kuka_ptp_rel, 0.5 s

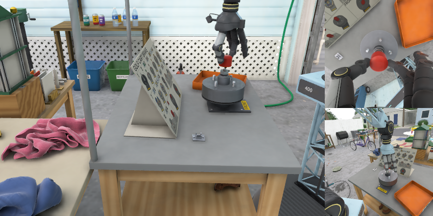R joints 23 3 -9 124 0 53 126, 456 -242 224, 0 -1 -100, -93 -38 0, 42, tips 0 -34 175, 30 101 174, 0 31 177, -30 98 175. Torso joints 449. Base. Camera 1135 708 555, -35 -83 -44, -92 39 -1

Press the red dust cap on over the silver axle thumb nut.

PTP_REL {A1 -0.01, A2 0.36, A3 -0.01, A4 0.35, A5 0.08, A6 -0.72, A7 -0.05}
GRIP(27.2)
